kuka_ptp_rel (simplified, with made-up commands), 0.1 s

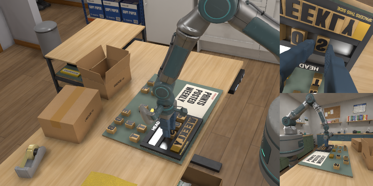R joints 4 48 109 0 22 14, 541 -33 38, 0 0 -100, 30 95 0, 30. Torso joints 253. Base. Camera 362 856 982, 23 -75 -62, -97 -21 -10

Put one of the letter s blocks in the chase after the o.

GRIP(41.6)
